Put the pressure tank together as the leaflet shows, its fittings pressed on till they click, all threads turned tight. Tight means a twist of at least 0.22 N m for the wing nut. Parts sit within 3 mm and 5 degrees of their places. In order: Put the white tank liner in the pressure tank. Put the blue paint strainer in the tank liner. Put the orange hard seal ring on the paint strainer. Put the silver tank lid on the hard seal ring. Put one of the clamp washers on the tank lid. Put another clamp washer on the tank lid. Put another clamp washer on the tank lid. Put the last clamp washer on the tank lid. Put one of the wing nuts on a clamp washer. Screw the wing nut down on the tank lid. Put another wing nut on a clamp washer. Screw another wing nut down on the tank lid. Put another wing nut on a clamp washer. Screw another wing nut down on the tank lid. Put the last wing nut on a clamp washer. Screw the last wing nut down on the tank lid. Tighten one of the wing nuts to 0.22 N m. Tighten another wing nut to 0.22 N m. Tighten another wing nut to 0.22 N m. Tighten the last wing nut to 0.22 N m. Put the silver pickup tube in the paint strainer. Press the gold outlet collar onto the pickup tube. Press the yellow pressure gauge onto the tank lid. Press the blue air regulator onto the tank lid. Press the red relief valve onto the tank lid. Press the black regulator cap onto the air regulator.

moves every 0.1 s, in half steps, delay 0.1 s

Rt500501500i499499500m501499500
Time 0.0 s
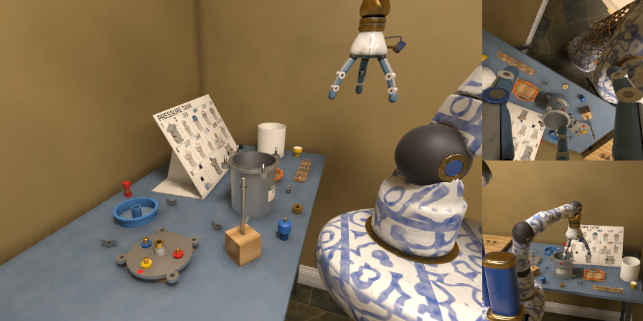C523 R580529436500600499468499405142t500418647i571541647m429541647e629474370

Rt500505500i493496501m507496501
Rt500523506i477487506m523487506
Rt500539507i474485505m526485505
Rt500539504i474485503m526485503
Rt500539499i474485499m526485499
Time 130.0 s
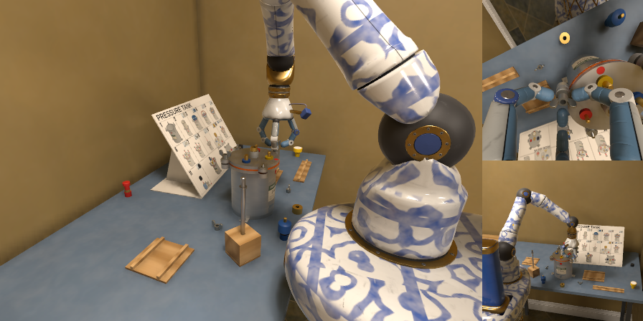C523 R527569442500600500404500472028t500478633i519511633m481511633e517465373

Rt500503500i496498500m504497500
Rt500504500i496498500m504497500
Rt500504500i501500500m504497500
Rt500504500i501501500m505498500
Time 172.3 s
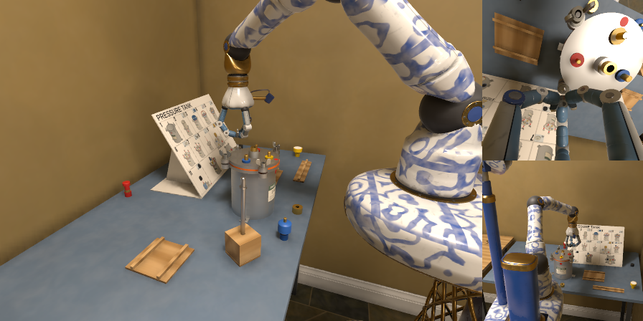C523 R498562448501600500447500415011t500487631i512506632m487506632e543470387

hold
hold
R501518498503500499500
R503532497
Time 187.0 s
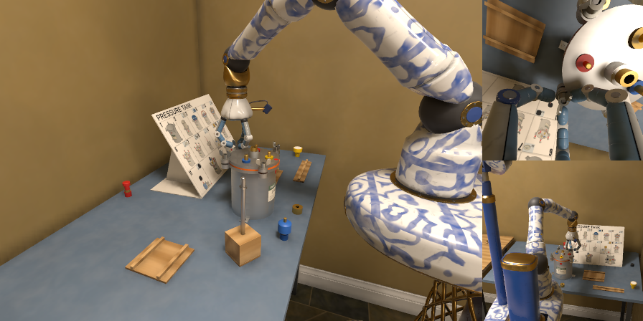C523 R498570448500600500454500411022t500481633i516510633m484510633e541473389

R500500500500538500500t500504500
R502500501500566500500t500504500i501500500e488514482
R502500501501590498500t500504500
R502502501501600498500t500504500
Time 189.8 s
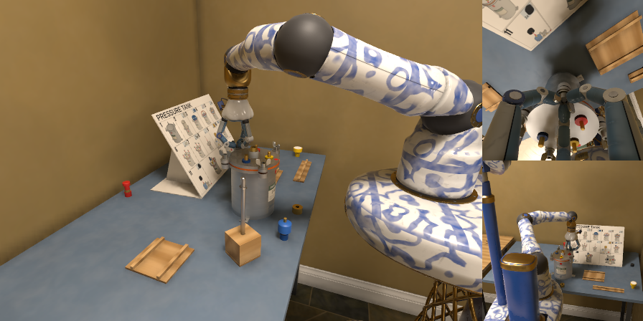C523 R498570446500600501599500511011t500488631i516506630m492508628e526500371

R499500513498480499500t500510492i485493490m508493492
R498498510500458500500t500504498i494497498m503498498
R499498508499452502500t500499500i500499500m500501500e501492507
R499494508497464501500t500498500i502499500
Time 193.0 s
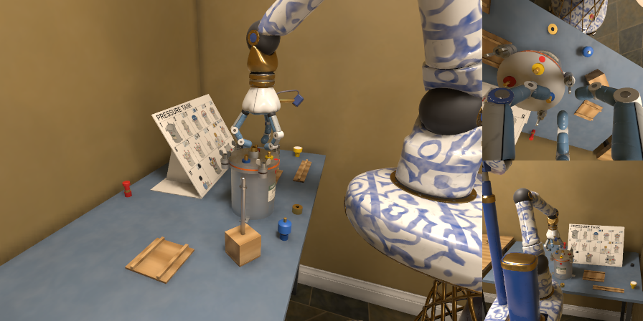C523 R512558414500600500466500406041t500471632i525514632m475514632e567453372

R507532484500442500500
R504548491500466500500
R502546496500484500500
R501532498
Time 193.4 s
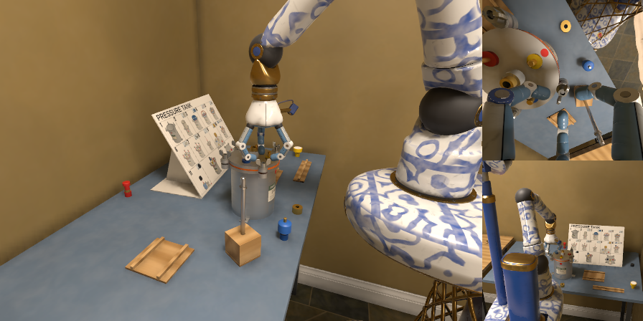C523 R514567411500600500504500400041t500471632i525514632m475514632e566454374

R503516499
hold
hold
R499500502
hold
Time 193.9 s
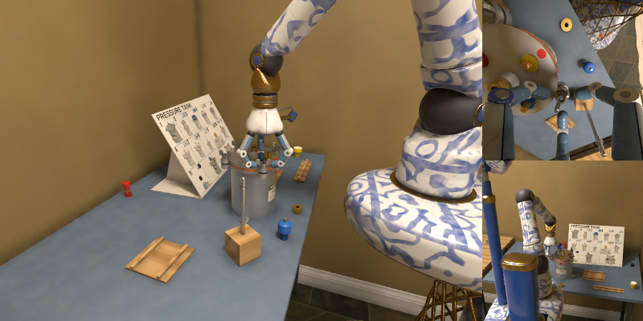C523 R514569410500600500504500400041t500471632i525514632m475514632e565454374

hold
Rt500503500i498499500m502499500
R499502502t500506500i496498500m504498500
hold
R498502504500502500500i496498500m504497500
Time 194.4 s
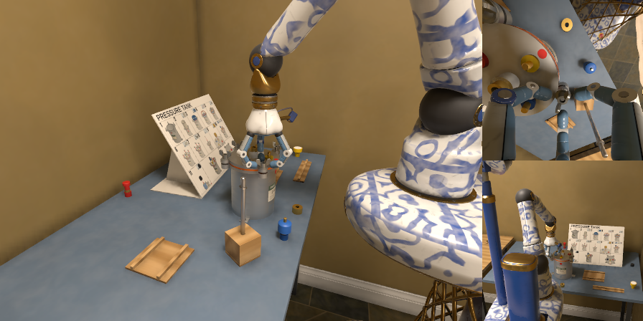C523 R514570411500600500504500400034t500476632i522513632m478513632e564455374

Rt500502500i496498500m504497500
R502500501500502500500t500502500i496498500m504497500
Rt500503500i496498500m504498500
R500500500500504500500t500503500i496497500m504498500
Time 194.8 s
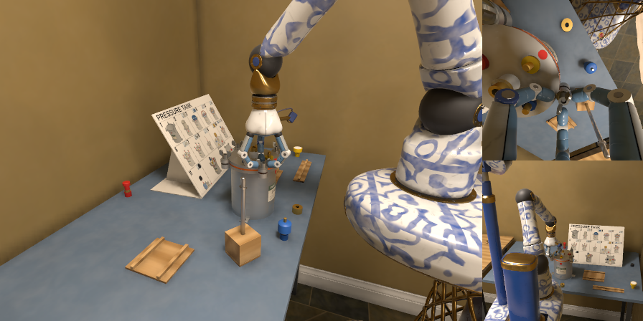C523 R514570411500600500503500400025t500479632i518511632m482510632e564455374

R500500500500520500500t500503500m504498500
R500500500500540500500t500504500i496497500m499500500
R502500501499566497500t500504500i496498500e489510475
R501502503499588497500t500504500i496498500m499499499
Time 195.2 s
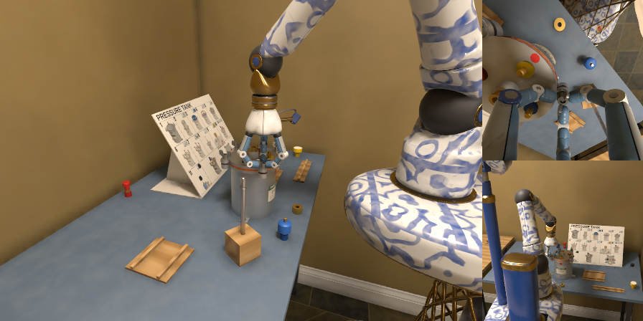C523 R514570411500600500474500403019t500483632i514508632m484512633e563456371

R499502502501600498500t500504500i496498500
R501502503501604498500t500499500i500499500e483518464
R502500501500604500500t500504497i492495494m509493494
R500502500500602500500t500510492i483492486m518489487e482522462
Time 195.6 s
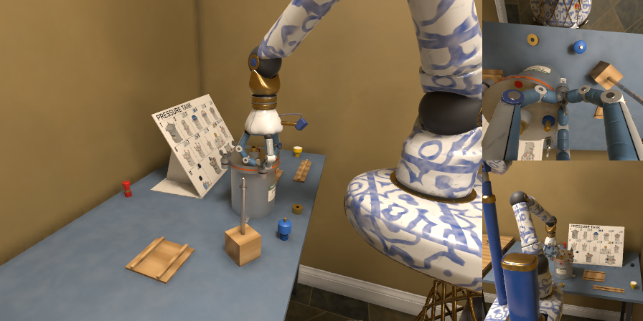C523 R514570411500600500415500447017t500484632i513506633m484510632e560459364

R499502502501602498500t500515488i479489481m520488483
R498500499501602498500t500513491i480491484m513493490
R500500500501602498500t500513491i479491483m513493490e482530462
R500500500501602498500t500514490i478491482m514493489
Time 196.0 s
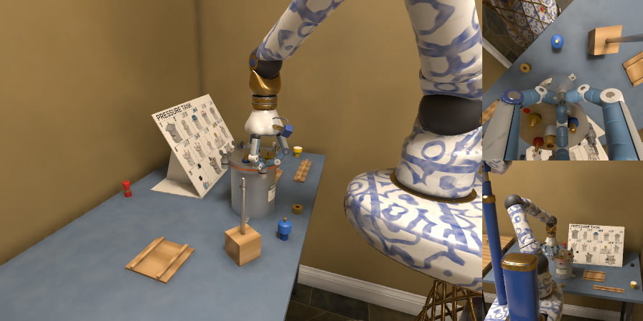C523 R514570411500600500401500510011t500486631i514505632m489505628e557463359

R498502499501602498500e478536460
R498502499501604498500t500512491i480491484m512494491
R498502499502604496500t500514489i478491482m513493489
R498502499502602496500e480542465
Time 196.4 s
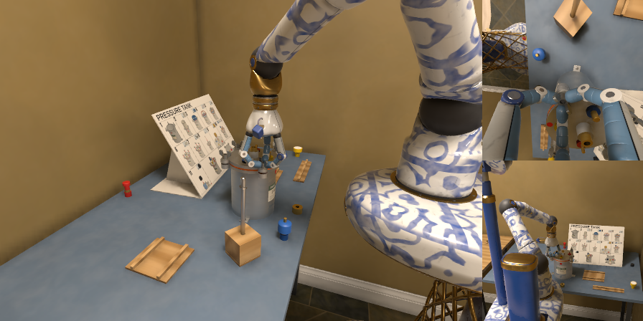C523 R514570411500600500435500576011t500486632i514505632m490506628e553470351

R496502500501602498500
R496502500501600498500
R495502502501582498500e482536477
R493502501502558496500
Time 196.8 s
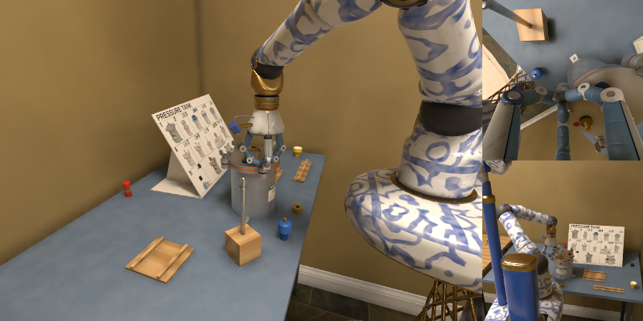C523 R515570411499600500501500600011t500486632i516504632m491506628e550477345

R492502503501532498500
hold
hold
R490500502499474497500t500510493i481493488m508494493
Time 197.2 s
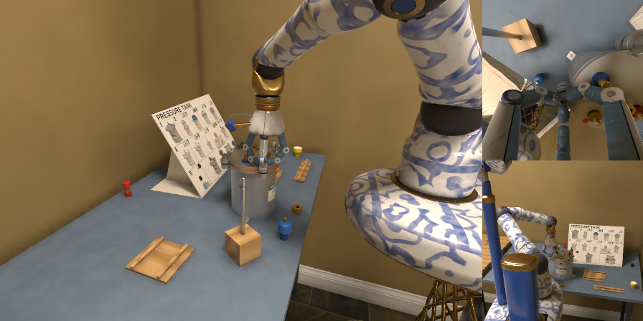C523 R515570411499600500520500598011t500486631i516504632m492507628e548481342

R491496500499448497500t500504498i493497497m503498498
R491496500498444499500t500499500i500499500m500501500
R494492499500458500500t500498500i502499500e504488511
R495470502500496500500t500498499i503500500m501502499e508496497
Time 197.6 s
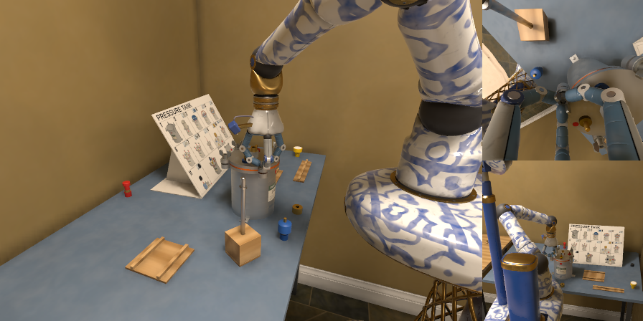C523 R514569411499600500486500599014t500485632i516504632m488506630e550477344

R496446505501532498500t500498499i503501500m501503498
R498436510501538498500t500495499i505504500m497504499
R502442516499522497500t500490500i508508500m489506502
R510466526498482499500i507508500m488506503
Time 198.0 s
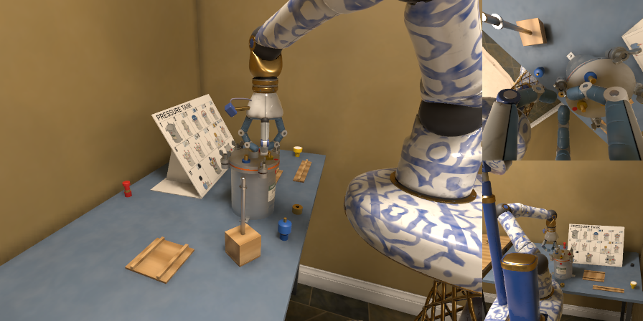C523 R514557412500600500506500600025t500478632i521507632m485510629e552475344

R515488535500442500500i504506500m491504503e505468537
R517500540500416500500i502504500m495502502e508464547
R516502544499404502500t500499500e510458557
R517502547499400502500i500501500e514458563
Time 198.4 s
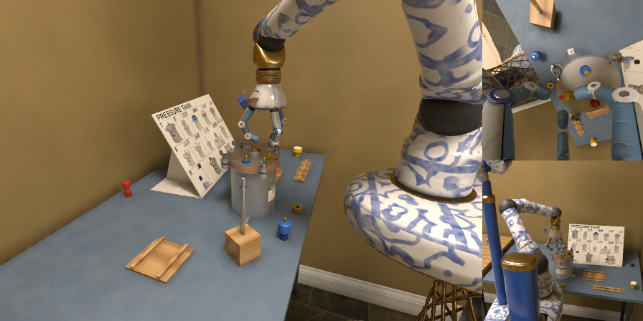C523 R517556421500600500453500588040t500472633i525514632m477514632e554467354

R519504547499398502500e518462564
R517504547499398502500m499500500e518466564
R517502547501400503500e518470563
R517502547501400503500e517474560
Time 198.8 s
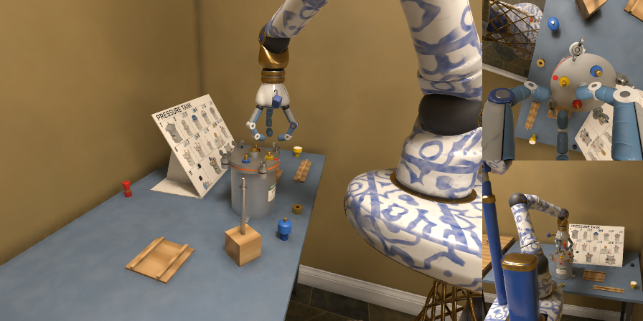C523 R521557431500600499406500533041t500471633i525514632m476514632e558459368

R519504547502402501500
R516508544502410501500
R513514536500422500500
R509532524500444500500
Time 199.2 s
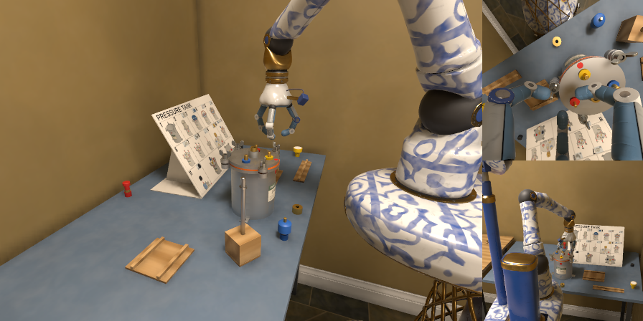C523 R525560440500600500405500467041t500471633i525514632m475514632e560456380

R506548516502466501500
R504546506501484503500
R502532501e481512505
R503516499500500500500e486510498
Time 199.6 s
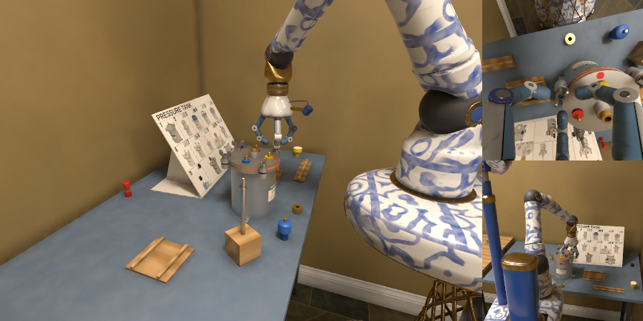C523 R526569442500600500412500452041t500471633i525514632m475514632e556459384

hold
hold
hold
R499500502500506500500t500505500i496498500m504498500
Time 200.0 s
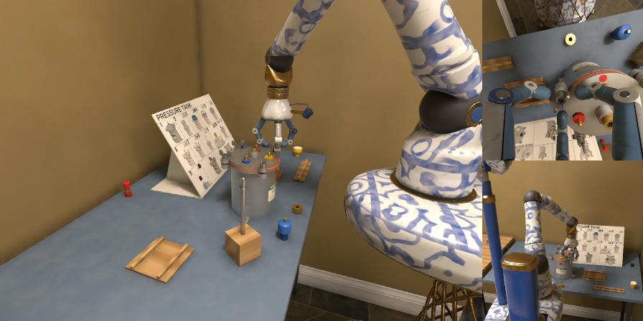C523 R526569442500600500412500452041t500471633i525514632m475514632e556459383

R501502503500514500500
R503504503500516500500t500505500i496498500
R504504502500514500500t500503500i496498500m504498500
R502502501500510500500t500503500i496498500m504498500
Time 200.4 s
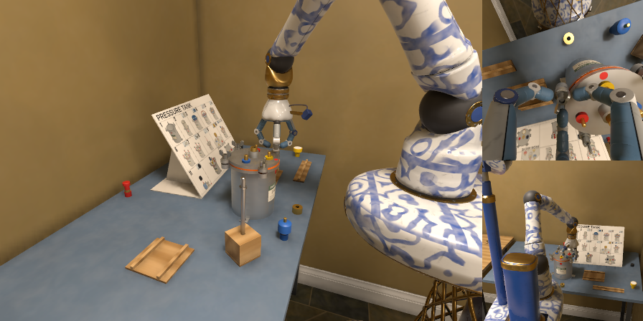C523 R526570443500600500408500462031t500477633i520512632m479512632e555460383

Rt500503500i496498500m504498500
R500500500500502500500t500503500i496497500m504498500
R500500500500504500500t500503500i496497500m504498500
R500500500500520500500t500504500i496497500m504498500
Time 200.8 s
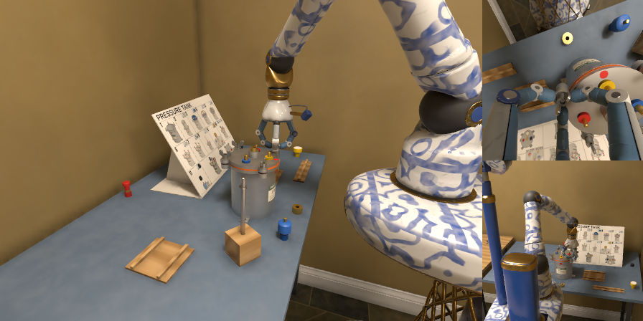C523 R526570443500600500406500465021t500481633i516509633m484509632e555460383

R500500500500540500500t500504500i496498500m504498500
R502500501501568498500t500504500i496498500m504497500e481516479
R502500501501592498500t500499500i495498500m504496500
R502502501501604498500i500500499m504496500e469528471
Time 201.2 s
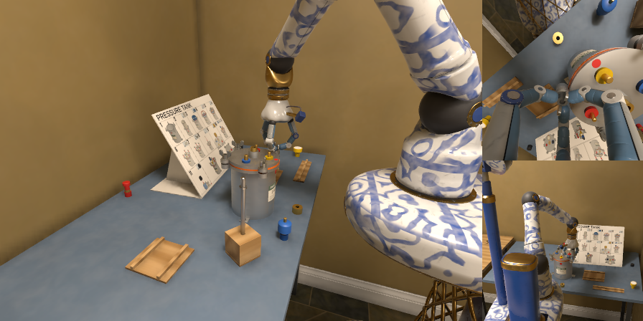C523 R526570443500600500400500501015t500484633i513507633m487510633e553462381

R503502499498608499500t500499499i501500499m505495499
R503502499498608499500m505495499e467532470
R504502500501608498500m505495499
R503502499501606498500m502496499
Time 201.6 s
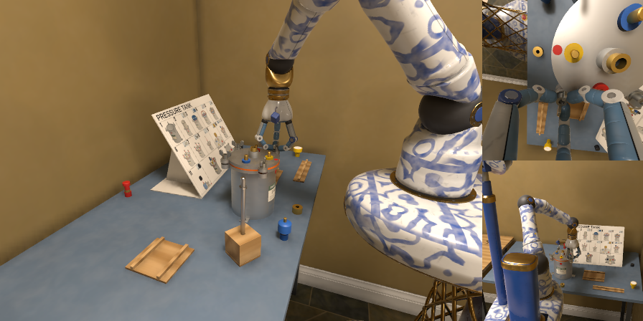C523 R526570443500600500431500572014t500482633i513507632m491508634e546468375

R501502498501606498500t500506497i492496495m507492493e472538475
R501502498499608497500t500513492i485492488m514488485
R499502497500608500500t500517489i480489483m519485479e473542477
R501502498500606500500
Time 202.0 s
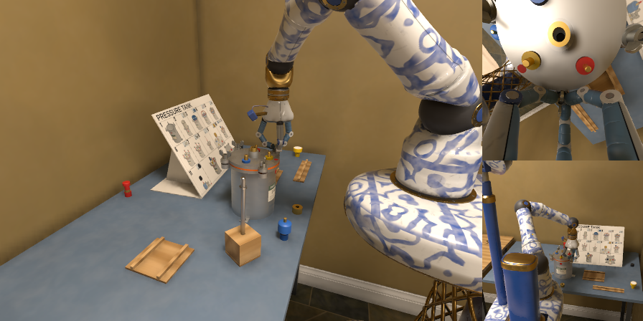C523 R527570443500600500514500599010t500484632i511506631m493509633e539478368

R499502497501606498500m518484480e475540482
R498502499499608497500i482490484
R498502499501608498500e476544485
R497502501501608498500
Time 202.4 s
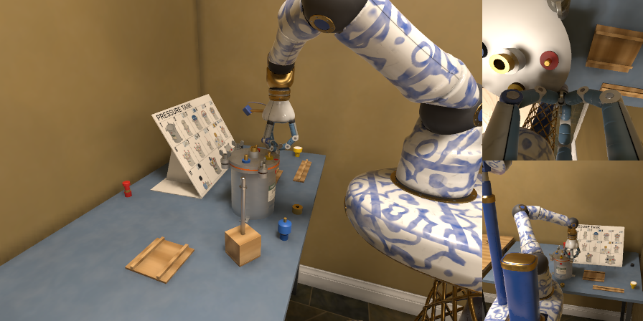C523 R527570442500600500580500560010t500485632i511506631m494509633e534486365

R497502503501608498500
R497502503501608498500m515481481e482540492
R498502504501604498500
R498500499499584497500t500515489m507481488
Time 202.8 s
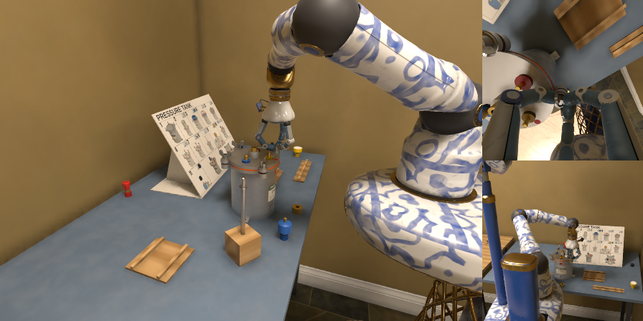C523 R527570442499600500599501487008t500485632i510504630m502511629e530493363

R497500501499558497500e490524498
R497500503501532498500i483492486m504479488
hold
hold
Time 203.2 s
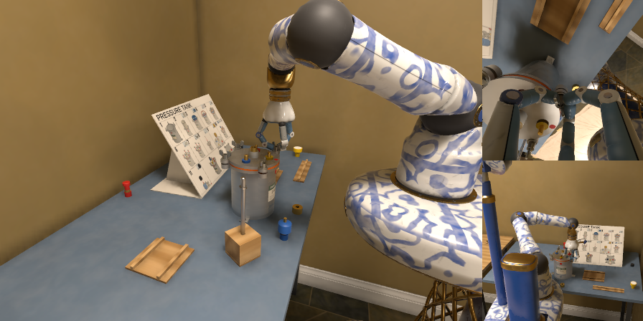C523 R527570442499600501592501461008t500485632i510504630m502511629e529496362

R494498499498474499500t500512491i487494489m504484491
R493496497498446499500t500504498i495498497m502495498
R493496497498442499500t500499500i501500500m500501500e508482501
R493492495500456500500t500498500m499501500e505488498
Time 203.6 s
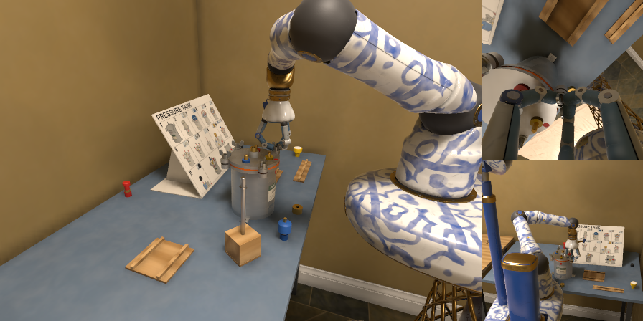C523 R527570442500600500599500485008t500485632i510504630m502511630e530494363

R496468498500496500500t500497500i502500500m498501500e506488496
R499444502500534500500t500497500i501499499m497500500e506488496
R499436502500540500500t500494500i504502499m492501500e506490496
R496444500500524500500t500489501i510507501m481504502
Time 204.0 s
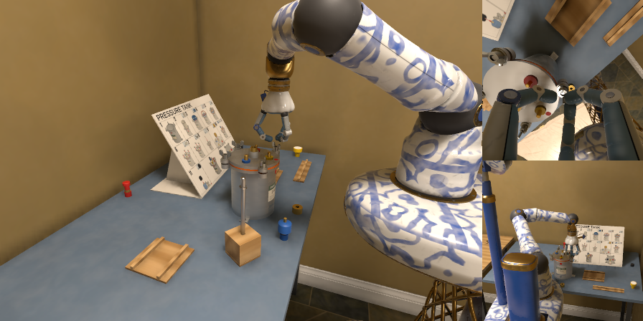C523 R526560442499600501598501478014t500481632i513505630m499513630e532491361

R486466496498482499500t500488502i511508502m479503503
R479486493498442499500t500493501i509507502m483502503
R476498490500414500500t500499499m490500501
R473500486499402502500t500501499e519472497
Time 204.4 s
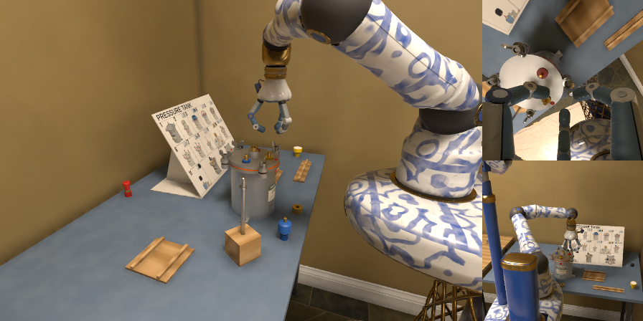C523 R522556441500600500599500512039t500470633i523513632m478515633e535485361

R471502485499396502500e520472500
R471502487499396502500e521470503
R471500487499396502500m499500500e522468505
R471500487498396504500e521468507
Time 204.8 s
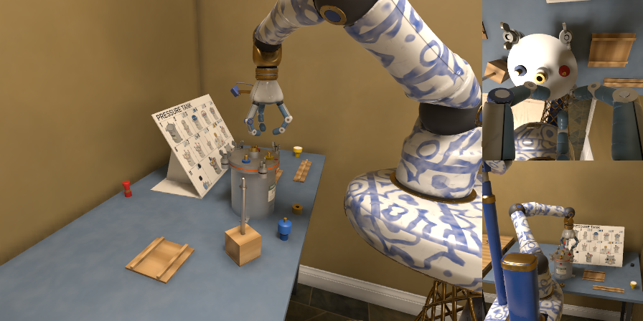C523 R516556438501600500563500578040t500471633i524514632m476514632e539479362

R471502487498396504500e520470509
R473502488499396502500e519470511
R473500488499398502500e520472513
R471500485499398502500e520474515
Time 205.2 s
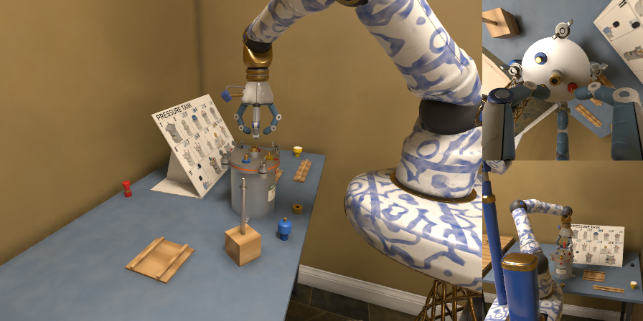C523 R510557435501600500491500600041t500471633i524514632m475514632e543473365

R471500485499396502500e519476517
R471500487498396504500e515478520
R471502487498396504500e513480521
R471502487499396502500e513482521
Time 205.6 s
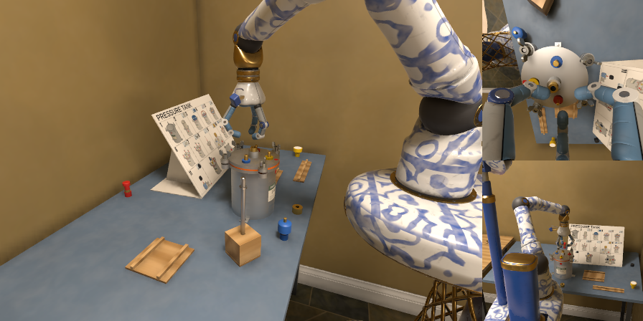C523 R504557432500600500424500565041t500471633i524514632m475514632e546469369

R471500487501398503500e512484523
R471500485499398502500e510488522
R473500486499396502500e507490523
R471500487499396502500e506492522
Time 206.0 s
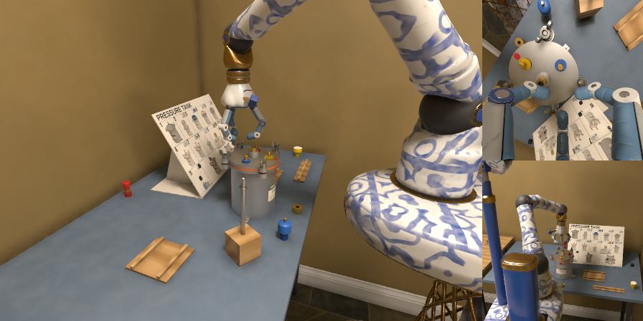C523 R497558429500600500400500493041t500471633i524514632m475514632e548466373

R471502487499396502500e504492521
R473502488499398502500e502494520
R474506489499406502500e500498520
R477514488499418502500e496502518
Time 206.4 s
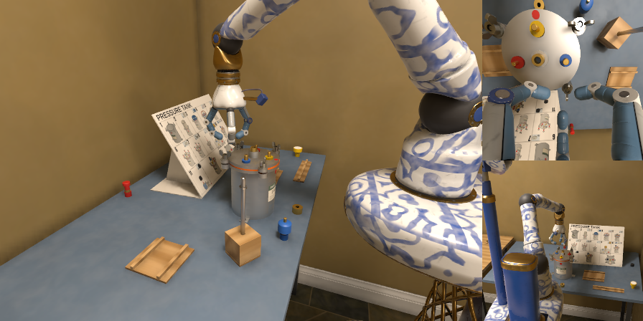C523 R491559427501600500431500427041t500471633i524514632m475514632e548465378

R484534491499440502500e490510513
R491550496499462502500e483516508
R496546498499482502500
R500534500
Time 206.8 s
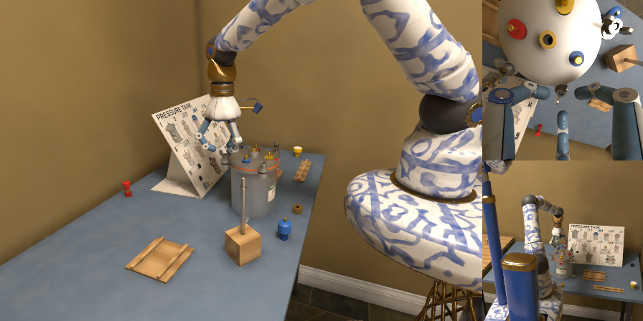C523 R489567425500600500458500409041t500471633i524514632m475514632e545468380

R501516498
hold
R500500500
hold
hold
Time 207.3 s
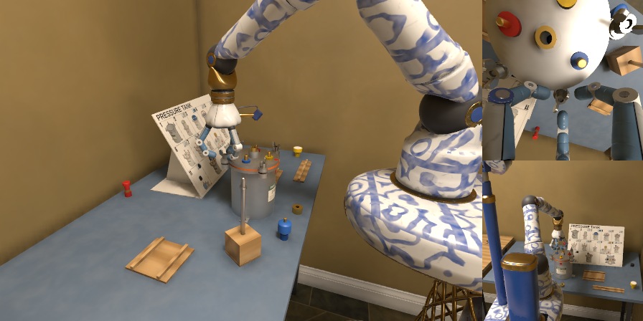C523 R489570425500600500458500409041t500471633i524514632m475514632e545469380

hold
R501500503500504500500t500506500i496498500m504497500
R501500503501508498500
R500500504501510498500i496498500
R501502503500510500500t500503500i496498500m504498500
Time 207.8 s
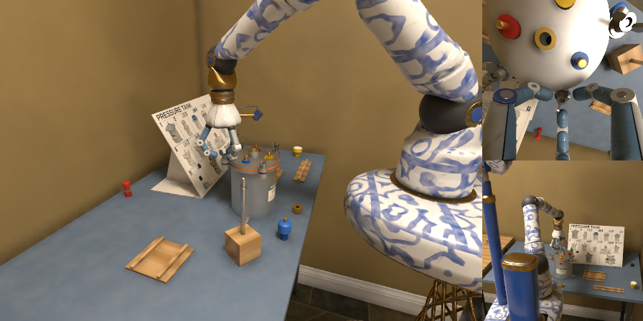C523 R489570426500600500455500411033t500476633i521512632m478512632e544469380

Rt500502500i496498500m504498500
R500500500500504500500t500503500i496498500m504498500
Rt500503500i496497500m504498500
R500500500500504500500t500504500i496497500m504498500
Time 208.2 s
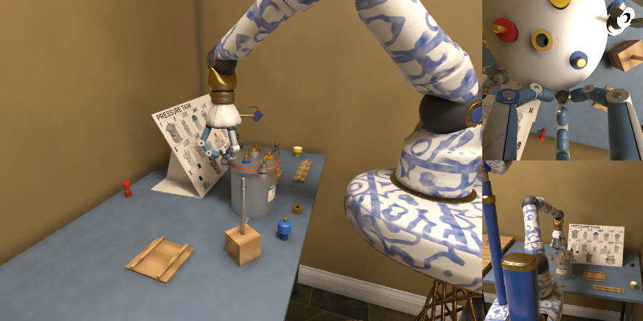C523 R489570426500600500451500413023t500480633i517510632m483510632e544469380

R502498501500518500500t500504500i496497500m504498500
R502498501500540500500t500504500i496498500m504497500
R499500502501570498500t500504500i499500500m504497500
R501502503501594498500t500504500i500501500m505496500e485518474
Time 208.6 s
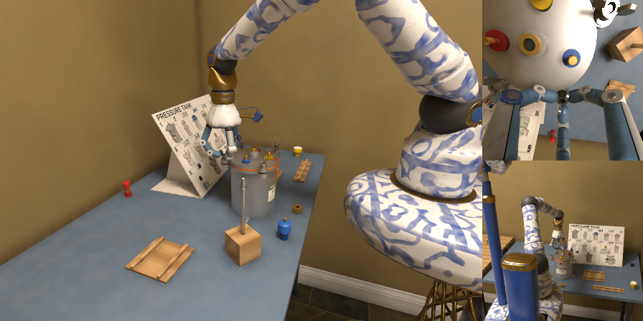C523 R489570426500600500433500425016t500484633i514507633m486509633e544469379

R501502503501604498500t500499500m505496499
R500502500501608498500m505495499
R500502500501608498500m505495498e484524471
R502500501501608498500m505495498
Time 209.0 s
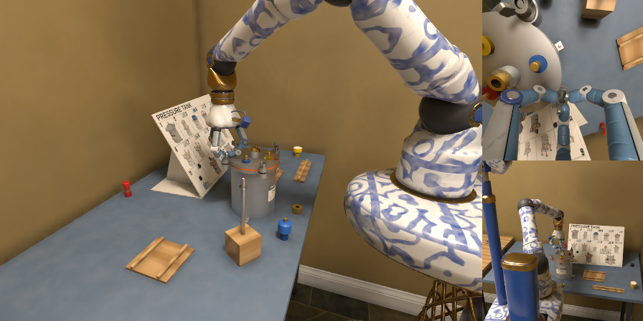C523 R489570426501600500400501503015t500483633i514509633m490508634e540475372

R503502499501608498500m505495498e486524472
R503502499500608500500
R503502499501608498500t500504498i496497497m503494496e487526475
R503500499501608498500t500510493i488493491m510489489
